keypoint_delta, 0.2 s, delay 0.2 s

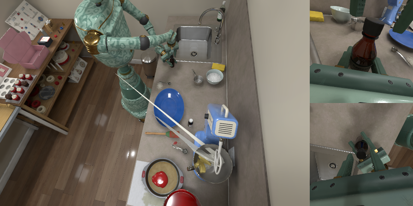R 24 1077 1031, 0 100 0, -97 0 -26, 43. L 38 1167 1015, 61 21 -76, -78 0 -63, 44. Base. Camera 2130, -10 88 46, 99 12 0

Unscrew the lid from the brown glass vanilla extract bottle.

R499511500503499500503501501 L500500500507500506493499495 B500500500
